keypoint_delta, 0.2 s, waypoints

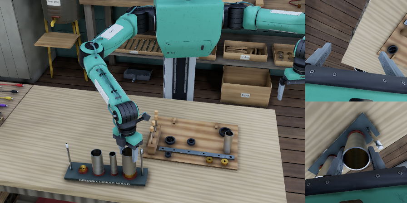R -100 1017 1046, 0 100 0, 77 0 -64, 55. L 567 875 1234, 0 100 0, -100 0 -8, 110. Camera 1923, 0 59 81, 100 1 0

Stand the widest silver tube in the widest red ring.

R500511500508501493492501506 L500500500500500500500500500
